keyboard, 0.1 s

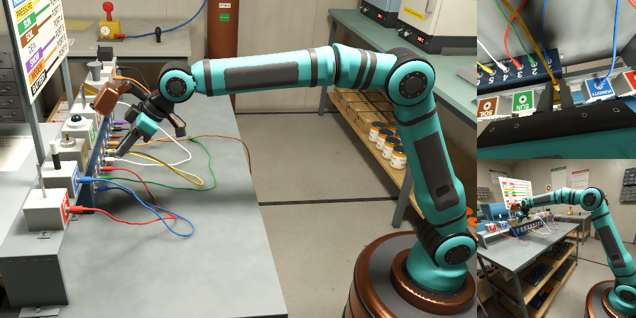R -270 538 943, -63 77 -12, 18 -1 -98, 13. Base. Camera 1521, 2 51 86, 100 -4 0

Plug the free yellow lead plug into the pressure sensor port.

> a8 s2 x13
